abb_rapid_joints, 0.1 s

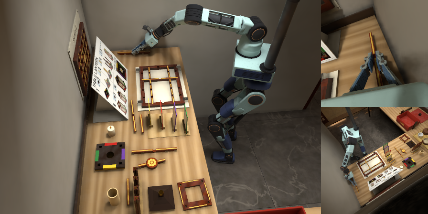R joints -24 70 -48 94 132 52 66, 749 -24 28, 73 23 -65, 28 -96 -1, 11. Torso joints 369. Base. Camera 203 1422 1173, 16 -65 -74, -97 -24 0
MoveAbsJ [-23.6,69.6,-47.8,94.0,132.0,52.3,65.8], vmax, fine, tool0;
g_MoveTo 11.2;
Set_torso [369.5];
Set_base [0.0,0.0,0.0];

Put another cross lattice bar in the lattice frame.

MoveAbsJ [-24.8,65.8,-48.6,96.5,129.2,51.7,66.9], vmax, fine, tool0;
g_MoveTo 0.4;
